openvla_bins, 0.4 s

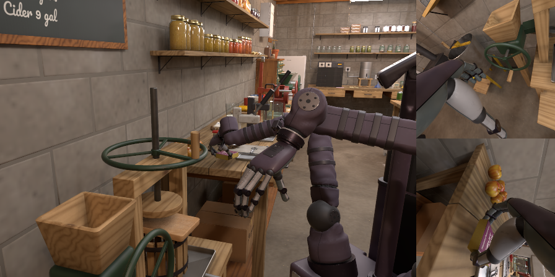R 77 85 1620, 36 65 67, -80 -15 58, 70, tips 16 1 139, 23 86 140, 7 86 141, -9 35 58, -23 35 52. L 131 153 761, 0 97 24, 89 -11 44, 114, tips 15 24 137, 21 -109 141, 4 -109 141, -13 -110 136, -28 -111 118. Camera 776, 0 -97 -24

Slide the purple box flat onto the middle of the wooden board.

134 136 80 130 71 119 124 128 128 128 128 128 128 128 128 128 128 128 128 128 128 128 128 128 128 128 128 128 255 128 128 128 128 128 128 128 128 128 128 128 128 128 128 128
